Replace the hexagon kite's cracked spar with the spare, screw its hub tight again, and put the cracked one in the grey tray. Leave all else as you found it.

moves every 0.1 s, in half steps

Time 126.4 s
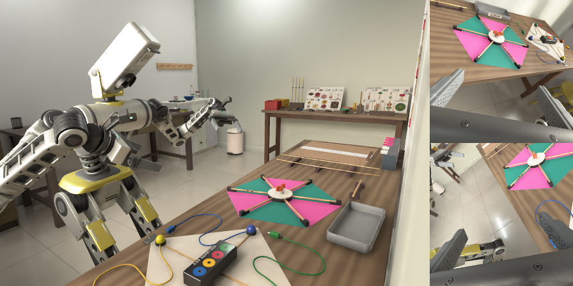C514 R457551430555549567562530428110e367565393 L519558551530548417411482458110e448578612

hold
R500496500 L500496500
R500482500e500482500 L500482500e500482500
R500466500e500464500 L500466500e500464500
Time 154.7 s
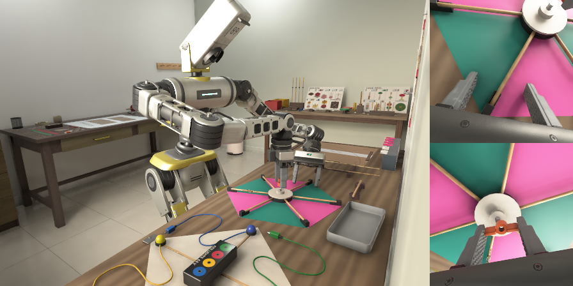C514 R558590467501600500506500400047e498534427 L587602492470580448414500551072e577559587

R477502435501510502500
R470502418501512502500
R468504410498514501500
R473520424498512501500
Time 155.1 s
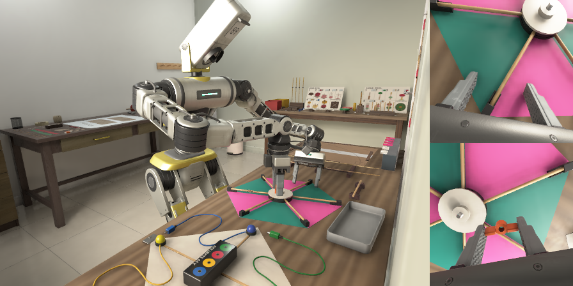C514 R551590451500600500498500400047e487533418 L587602492470580448414500551072e577559587

R482538444500510500500
R490550469
R497550490
R502538499
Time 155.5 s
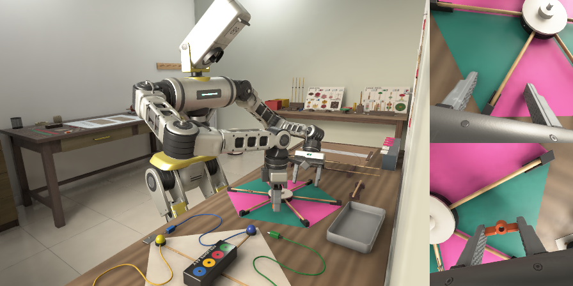C514 R548599443500600500493500400047e482537416 L587602492470580448414500551072e577559587

R503524501500500500515
hold
hold
hold
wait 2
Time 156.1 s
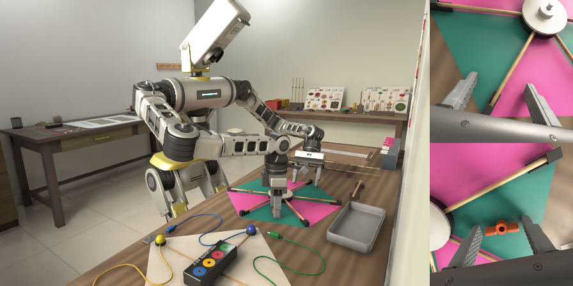C514 R549602443500600500493500400062e482538417 L587602492470580448414500551072e577559587

R502488499
R503470501
R504448507499500498500
R508436519500500491495
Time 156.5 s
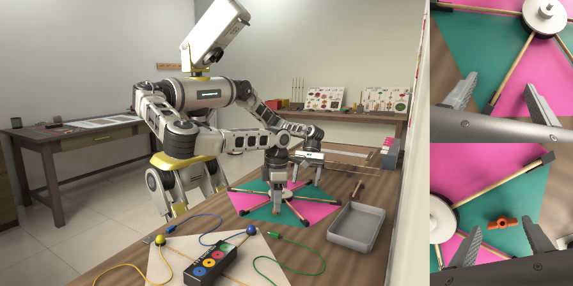C514 R549596444501600500493500400062e482535416 L587602492470580448414500551072e577559587

R519456540498500479500
R528484557497500468491
R531500572499500464500
R531502572498500462497
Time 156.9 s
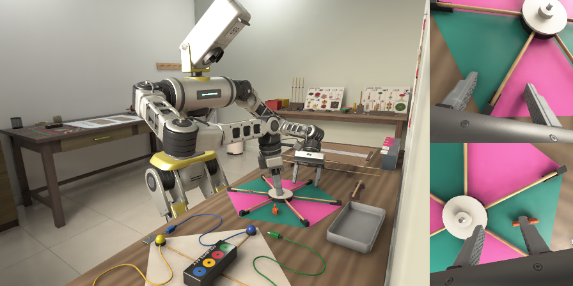C514 R553590453519598498493499400053e482536416 L587602492470580448414500551072e577559587

R528502566499500464500
R527500558499500469500
R519500544499500476500
R513502529499500485500
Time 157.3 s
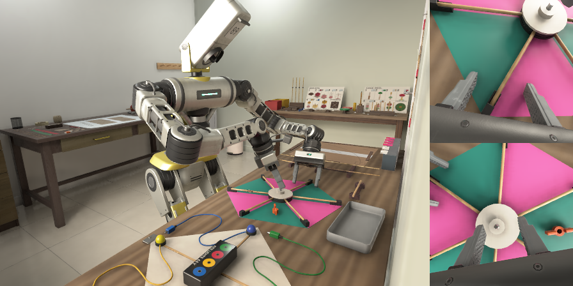C514 R559590468544590496493500400050e484540418 L587602492470580448414500551072e577559587

R508502514
hold
R502502499500500500500
hold
hold
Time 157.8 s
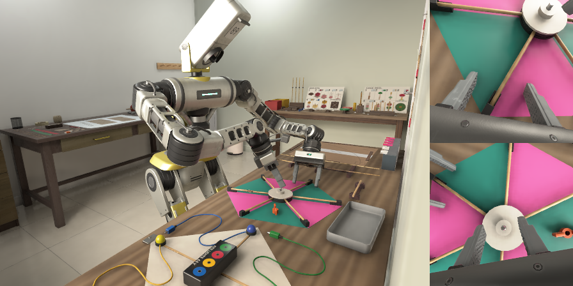C514 R559590470547588496493500400050e484542419 L587602492470580448414500551072e577559587

R502510499
R504520498
R504526498
R502528499500498500500
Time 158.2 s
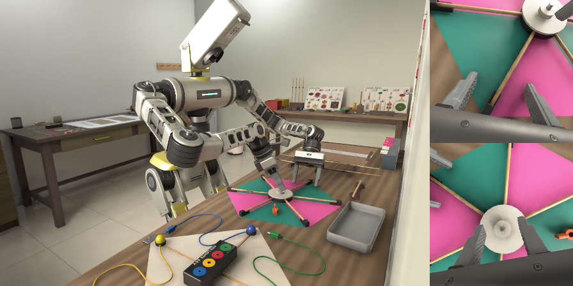C514 R560593469547588496493500400050e484543420 L587602492470580448414500551072e577559587

R500526500
R501522497500500500500
hold
hold
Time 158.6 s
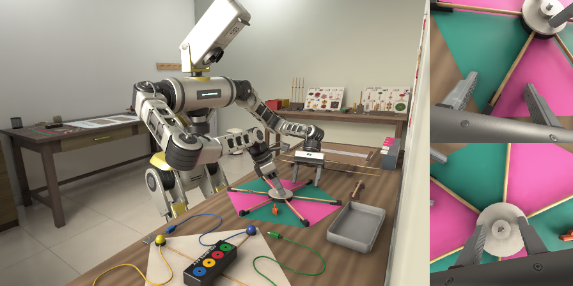C514 R560597469547588497493500400050e483545420 L587602492470580448414500551072e577559587

R503502501
R503502501500500500469
hold
hold
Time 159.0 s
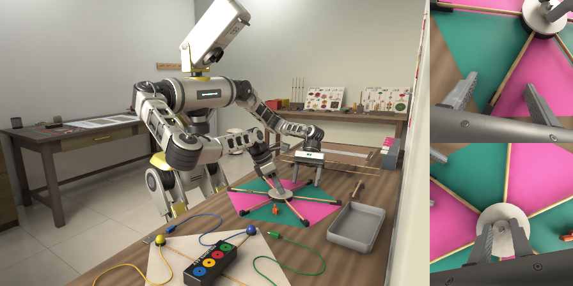C514 R560597469547588497493500400027e483545420 L587602492470580448414500551072e577559587

hold
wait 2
R500490500
R500476500
R502466499
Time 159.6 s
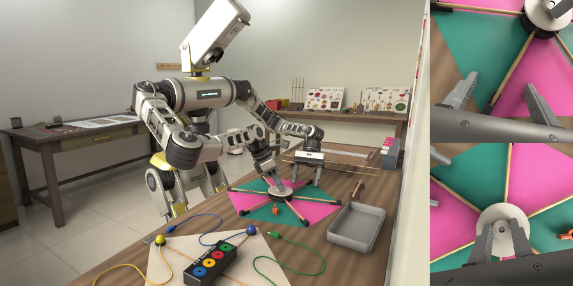C514 R560594469547588497493500400027e483544420 L587602492470580448414500551072e577559587

R502462499
R500452496
R492446489 L499522503
R466460466 L499512503
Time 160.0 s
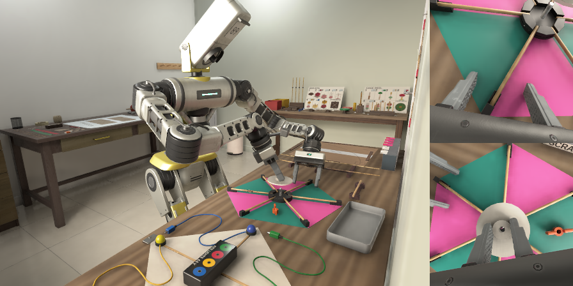C514 R559585468547588497493500400027e483539418 L587602492470580448414500551072e577559587

R438484442 L499500503
R424498429 L499480503e503496501
R420500430 L496460502502502499497
R420502430 L483452498501512497500
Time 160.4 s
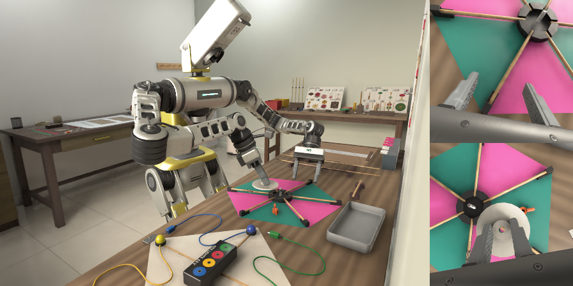C514 R541582453547588497493500400027e464537409 L586596492470581450415500552069e578558588

R421502429 L465458494501522497500
R427502435 L451470490501530497500
R436502443 L446482488501536497500
R452502457 L444488489501538497500
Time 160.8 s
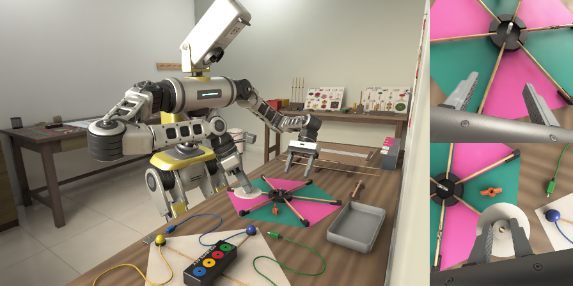C514 R527582440547588497493500400027e440533406 L576590490461582459429502570069e581557583

R470502473 L442490490501538497500
R486502487 L442490490503538496500
L444490489503538496500
L444490489501538497500
